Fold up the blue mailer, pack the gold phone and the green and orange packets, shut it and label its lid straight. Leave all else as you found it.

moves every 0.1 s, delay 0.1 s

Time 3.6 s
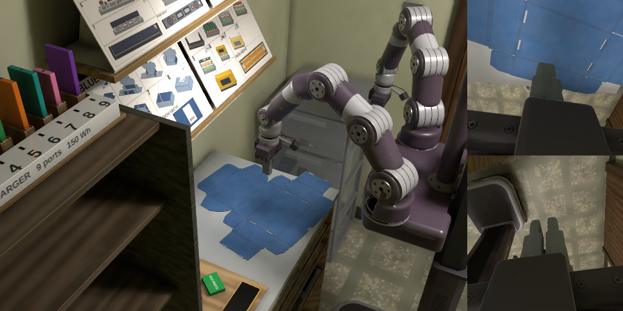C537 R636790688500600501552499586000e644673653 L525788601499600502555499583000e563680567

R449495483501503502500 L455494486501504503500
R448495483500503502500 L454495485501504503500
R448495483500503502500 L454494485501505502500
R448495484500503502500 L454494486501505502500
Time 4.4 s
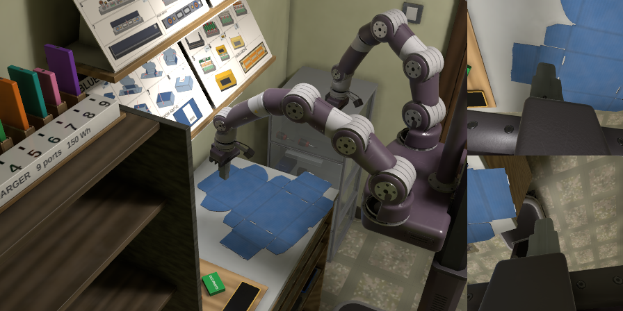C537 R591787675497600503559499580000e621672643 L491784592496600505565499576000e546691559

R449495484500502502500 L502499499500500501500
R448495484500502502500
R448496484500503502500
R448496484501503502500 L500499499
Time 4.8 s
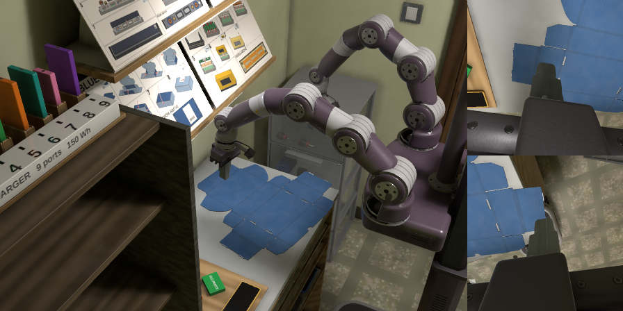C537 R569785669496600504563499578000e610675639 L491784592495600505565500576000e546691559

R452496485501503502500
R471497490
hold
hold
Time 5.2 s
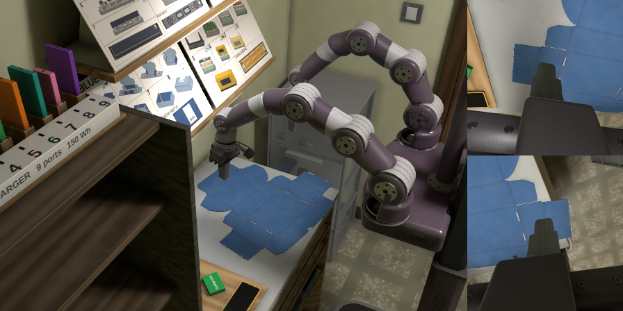C537 R553784664496600505565499576000e601679635 L491784592495600505565500576000e546691559

R501499500
hold
hold
R500501499 L500501499
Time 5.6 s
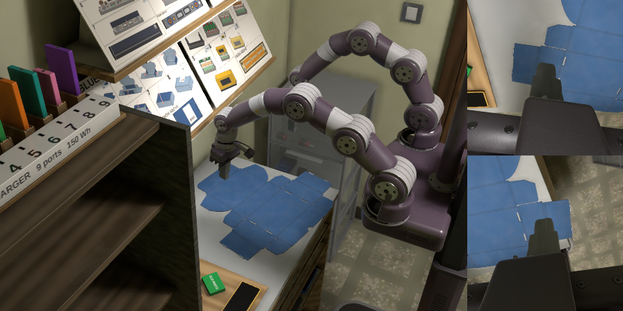C537 R553784664495600505565500576000e601679635 L491784592495600505565500576000e546691559

R501505499e499507501 L501505499e499507501
R501511500e500514501 L501512500e499514501
R501518500e499520501 L501519500e499520501
R501523500e497522502 L501523499e498523501
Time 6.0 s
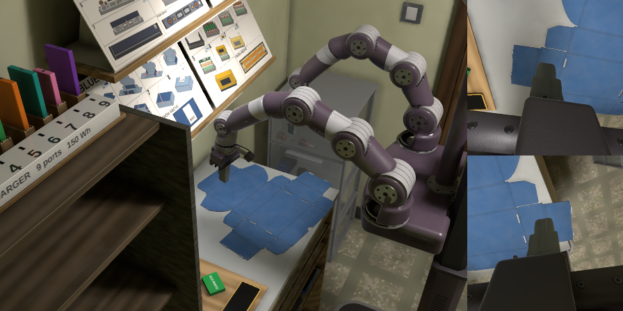C537 R553788664495600505565500576000e601682635 L491788592495600505565500576000e546693559

R501522499e498522502 L501522499e499522501
R501517499e499519500 L501517499e500520500
R501516499e500519500 L502516499e500520500
R502520499e499522501 L502520499e499522501
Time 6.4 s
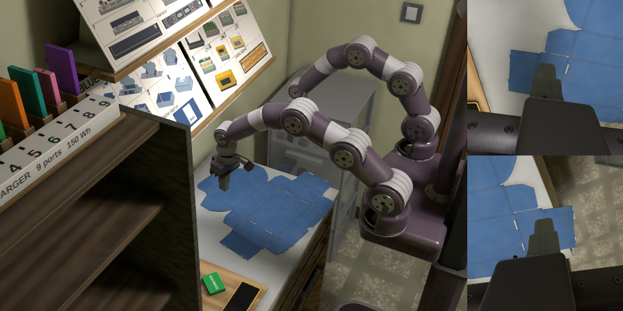C537 R553797664495600505565500576000e600691636 L491797592495600505565500576000e546702559

R501519499e499522501 L501519500e499522501
R500518500e499521501 L500518500e499521501
R500518500e499520501 L501518499e499521500
R501518499e499520501 L501519499e500521500
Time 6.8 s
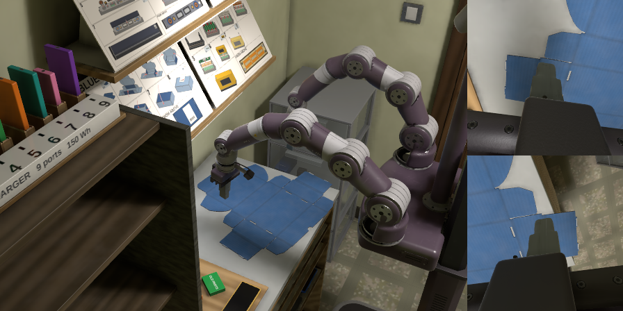C537 R553806664495600505565500576000e600700636 L491806592495600505565500576000e546711559

R502519499e499521501 L501518499e499521501
R501518500e499520501 L501517500e499520501
R501517500e499520501 L501517500e499520501
R501516499e500519500 L501516499e500519500
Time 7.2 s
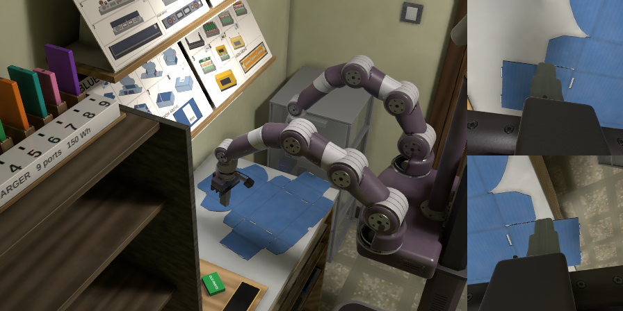C537 R553815664495600505565500576000e600708636 L491815592495600505565500576000e546720559

R501513499e501517499 L501513499e501518499
R501506499e501511500 L501507499e501512500
hold
hold
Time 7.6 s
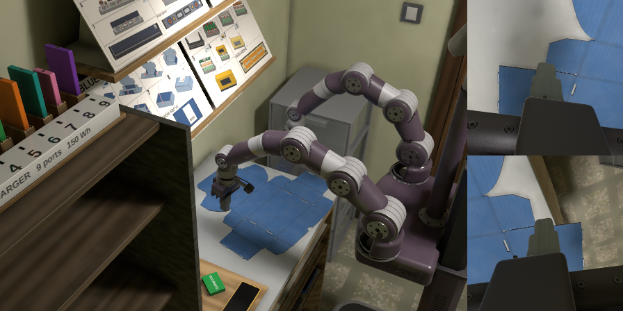C537 R553819664495600505565500576000e601715635 L491820592495600505565500576000e546726559

hold
R500500500
hold
R501506499 L501506499
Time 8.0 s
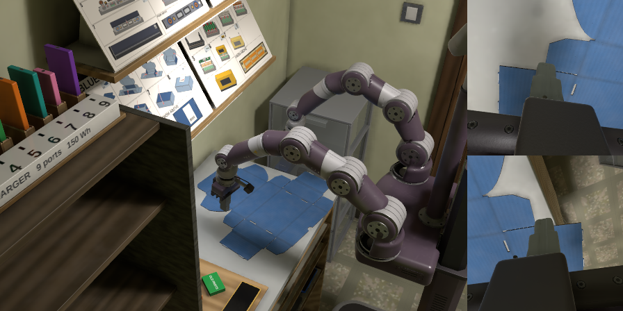C537 R553819664495600505565500576000e601715635 L491820592495600505565500576000e546726559

R501516498 L500517497
R500523497 L500525495
R499524497 L500527495
R499524497 L500527495
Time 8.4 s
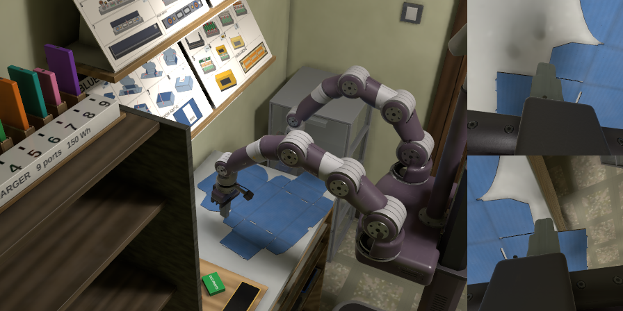C537 R553827663495600505565500576000e598718636 L491828590495600505565500576000e544730559

R500524496 L501527495500501501500
R500520497 L501522497
R501514499 L501515498
R501508499 L501508499
